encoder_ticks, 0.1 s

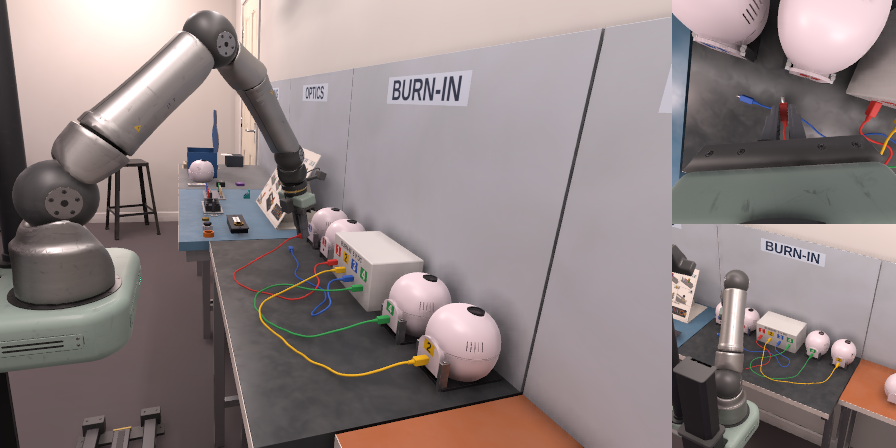R joints -21 39 16 99 -25 31 31, 545 312 83, 24 9 -97, 36 -93 0, 11. Torso joints 506. Base. Camera 225 -768 425, 35 90 -27, 94 -34 7
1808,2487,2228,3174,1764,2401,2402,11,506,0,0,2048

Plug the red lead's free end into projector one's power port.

1788,2506,2178,3159,1774,2395,2480,0,506,0,0,2048
